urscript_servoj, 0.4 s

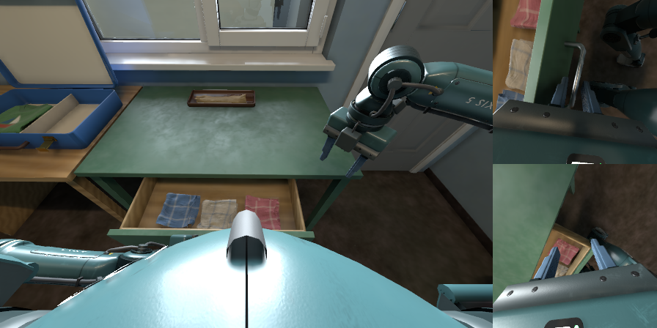R joints 92 58 -85 122 -85 95 -67, 381 -219 887, 0 1 -100, -76 -65 0, 60. L joints 41 59 -105 141 5 -57 7, 229 112 670, 32 -40 -86, -93 0 -35, 26. Torso joints 284. Base. Head 0 50. Camera 107 0 1208, 65 0 -76, 0 -100 0
servoj([1.6044, 1.0068, -1.4857, 2.1219, -1.4918, 1.6522, -1.1613]) # right
rq_move(117) # right
servoj([0.7240, 1.0329, -1.8248, 2.4642, 0.0949, -0.9934, 0.1195]) # left
rq_move(195) # left
set_torso([0.284])
set_base([0.000, 0.000, 0.0000])
set_head([0.0012, 0.8690])

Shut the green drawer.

servoj([0.7245, 1.0347, -1.8249, 2.4650, 0.0951, -0.9922, 0.1189]) # left
rq_move(255) # left
